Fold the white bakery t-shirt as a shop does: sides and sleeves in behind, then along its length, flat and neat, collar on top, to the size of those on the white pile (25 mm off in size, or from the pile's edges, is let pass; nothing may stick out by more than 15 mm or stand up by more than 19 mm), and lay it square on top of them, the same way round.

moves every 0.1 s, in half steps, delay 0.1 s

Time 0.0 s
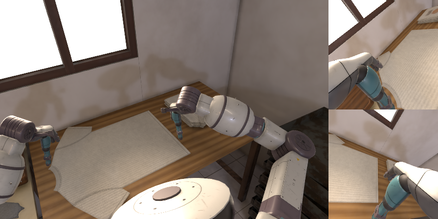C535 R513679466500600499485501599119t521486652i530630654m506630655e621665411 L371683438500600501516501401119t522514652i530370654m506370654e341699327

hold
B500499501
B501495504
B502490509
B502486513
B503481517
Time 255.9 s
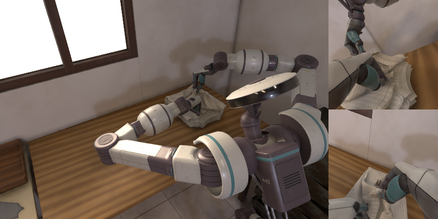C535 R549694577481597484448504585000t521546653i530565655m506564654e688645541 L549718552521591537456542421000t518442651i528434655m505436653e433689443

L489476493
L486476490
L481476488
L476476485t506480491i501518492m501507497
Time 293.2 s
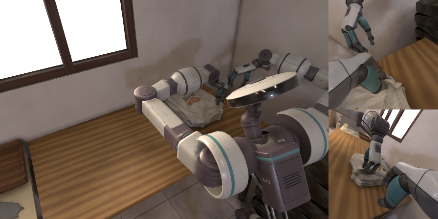C535 R619700595477597497403478509040t521528653i530588655m506588654e730662514 L585714569493599493425490435001t522456654i531436655m505434655e474659494

L491508493
L492510495
L494512496
L497512497
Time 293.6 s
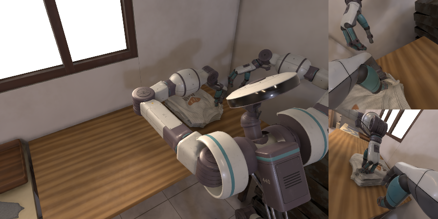C535 R619700595477597497403478509040t521528653i530588655m506588654e730662514 L583716567493599493425490435001t522456654i531436655m505434655e472660493

L499512498
L499510498
L499508498
L500506500
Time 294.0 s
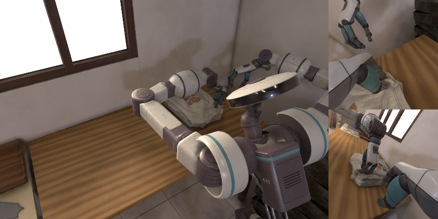C535 R619700595477597497403478509040t521528653i530588655m506588654e730662514 L583718567493599493425490435001t522456654i531436655m505434655e472661493

hold
hold
hold
L500498500
Lt503468487i498518492m501508495
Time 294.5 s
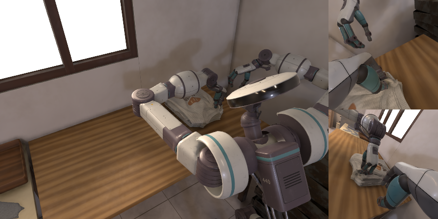C535 R619700595477597497403478509040t521528653i530588655m506588654e730662514 L583719567493599493425490435001t522456654i531436655m505434655e472661493

L499500498499500503500t501488495i499501497m500496498
L497500499t500506499i498488500m500487500
L497498497496500506500t499512499i499482499m500486499
L497498497494500506500t499515500i498481499m500485500
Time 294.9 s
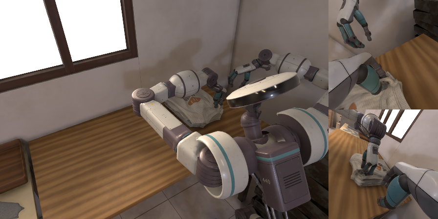C535 R619700595478597497403478509040t521528653i530588655m506588654e730662514 L582718567490599491425487435014t522459653i530426655m506423654e473660493

L497498497494500506500t500510500i500489499m500493500e513482508
L495498498493500509500t500503500i500497500
L495496498493500509500
L496496495493500509500m500501500
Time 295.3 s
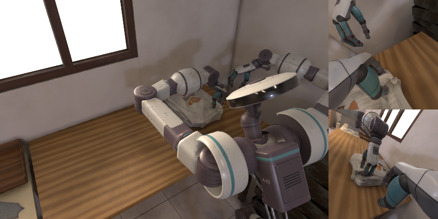C535 R619700595478597497403478509040t521528653i530588655m506588654e730662514 L581718566484598486426479436032t521468653i530416654m506416654e476657495

L496496495493500509500t500499500
L494496496493500509500
L495496498494500506500
L497498499496500506500
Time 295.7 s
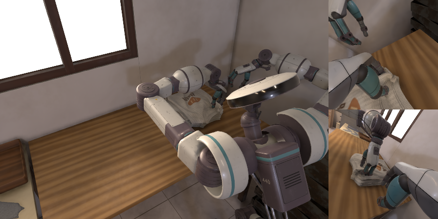C535 R619700595478597497403478509040t521528653i530588655m506588654e730662514 L580717565479596481427472437031t521467653i530416654m506416654e478655496

L499498498497500503500
hold
L500500500
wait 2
L500500500501500497500t500497500i500503500m500503500
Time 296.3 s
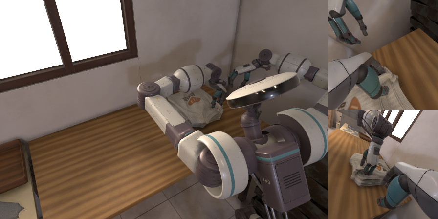C535 R619700595478597497403478509040t521528653i530588655m506588654e730662514 L580717564477595480428470438030t521467653i530416654m506416654e479654497

L501500502504500494500t500496500i500504500m500505500
L501498502508500493500i500504500
L500498500509500490500t500497500i500504500m500505500
L500498500509500488500t500497500i500504500m500505500
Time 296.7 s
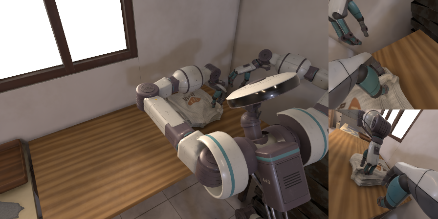C535 R619700595477597497403478509040t521528653i530588655m506588654e730662514 L580716565481597484427475437023t522464653i530420654m506421654e476656495

L501500502509500488500t500497500i500504500m500505500
L501500502507500491500t500497500i500505500m500505500e483506489
L501500502506500494500t500497500i500505500m500505500
L502500499505500496500t500496500i500505500m500505500
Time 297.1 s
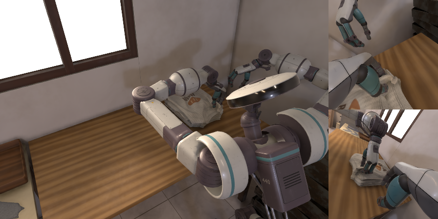C535 R619700595477597497403478509040t521528653i530588655m506588654e730662514 L581716565488599489425484436015t522461653i530425655m506426654e473658493

Li500505500m500505500
Lt499496500i500505500m500505500
Lt499496500i500505500m500505500
Lt500496500i500505500m500506500
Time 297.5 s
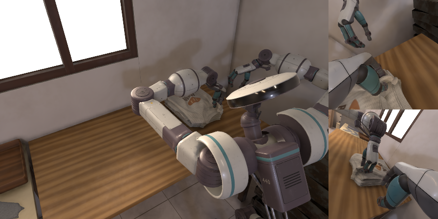C535 R619700595477597497403478509040t521528653i530588655m506588654e730662514 L581716565490599491425486435005t522457653i530431655m505432655e471658492

Lt500495500i500506500m500506500
Lt500494500i500507499m500506499
Lt500496499i499504499m501503499
Lt501483495i499512496m501507497
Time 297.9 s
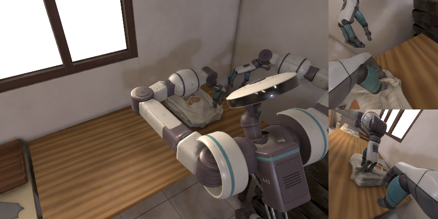C535 R619700595477597497403478509040t521528653i530588655m506588654e730662514 L581716565490599491425486435001t521457655i531435656m505436656e471658492

Lt503470489i498520492m501511494
Lt504462484i498526488m501514492
hold
Lm502513493
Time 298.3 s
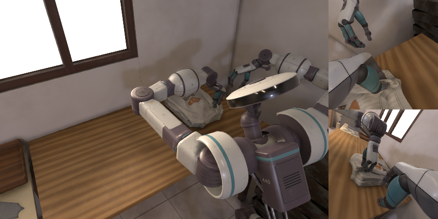C535 R619700595477597497403478509040t521528653i530588655m506588654e730662514 L581716565490599491425486435000t520456654i529436655m504438655e471658492

hold
hold
Lm504512494
hold
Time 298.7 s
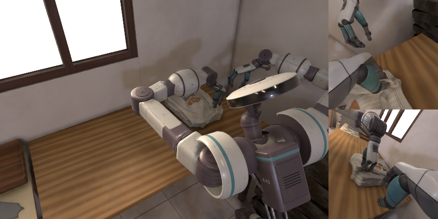C535 R619700595477597497403478509040t521528653i530588655m506588654e730662514 L581716565490599491425486435000t521456654i531436655m504438655e471658492

L501496502
L501492502m501513493
L501490502
L503488501
